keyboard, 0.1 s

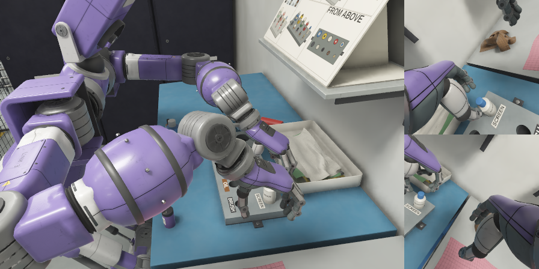R 88 419 396, 0 100 0, 99 0 16, 63, tips 15 8 124, 21 86 125, 4 85 125, -12 86 122. L 139 481 575, 4 100 -3, -90 5 44, 44, tips 15 -18 124, 23 -76 126, 7 -76 125, -10 -40 66. Base. Camera 597, -4 52 85, 100 8 0

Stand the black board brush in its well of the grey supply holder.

L> a2 r4 w7
